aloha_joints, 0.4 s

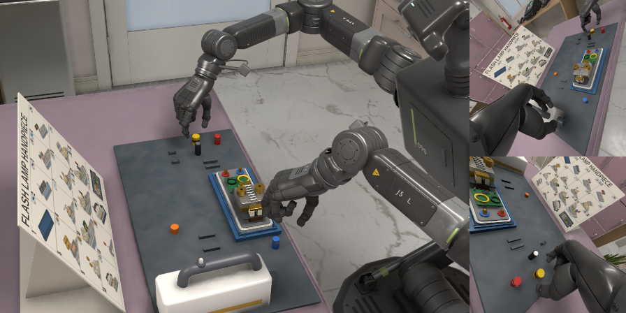R joints 132 78 -117 98 104 -49 -16, 558 -400 54, 0 1 -100, 87 50 0, 32, tips 15 13 124, 15 78 126, 6 43 74, -10 40 66, -22 39 59. L joints 125 48 -86 115 89 -68 30, 522 106 180, 0 1 -100, -76 65 1, 25, tips 15 -27 124, 24 -67 125, 6 -67 125, -10 -40 66, -22 -39 59. Torso joints 93. Camera 922 867 950, -28 -75 -60, -94 33 3
[2.188, 0.842, -1.497, 2.001, 1.561, -1.186, 0.522, 0.26, 0.015, -0.027, 0.124, 0.024, -0.067, 0.125, 0.006, -0.067, 0.125, -0.010, -0.040, 0.066, -0.022, -0.039, 0.059, 2.306, 1.369, -2.043, 1.705, 1.815, -0.861, -0.277, 0.34, 0.015, 0.013, 0.124, 0.015, 0.078, 0.126, 0.006, 0.043, 0.074, -0.010, 0.040, 0.066, -0.022, 0.039, 0.059, 0.093]

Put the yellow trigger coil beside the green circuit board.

[2.188, 0.842, -1.497, 2.001, 1.561, -1.187, 0.522, 0.26, 0.015, -0.027, 0.124, 0.024, -0.067, 0.126, 0.006, -0.067, 0.125, -0.010, -0.040, 0.066, -0.021, -0.039, 0.059, 2.301, 1.367, -2.047, 1.709, 1.801, -0.855, -0.270, 0.23, 0.015, 0.020, 0.124, 0.015, 0.070, 0.126, 0.006, 0.043, 0.075, -0.011, 0.040, 0.066, -0.021, 0.039, 0.059, 0.093]
